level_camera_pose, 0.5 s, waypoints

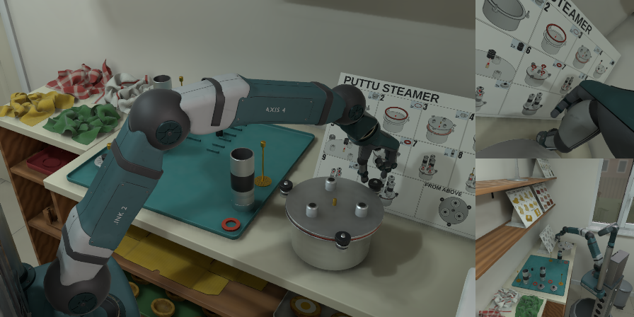R 291 647 896, 0 100 0, 92 0 40, 18, tips 18 24 125, 15 71 126, 6 43 74. Base. Camera 781, -1 56 83, 100 2 0
R573662474500600500592500540018t500500500i500500500m500500500 B500500500

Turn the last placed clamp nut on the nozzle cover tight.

R570661468500600500592500540019t497499500i500500499
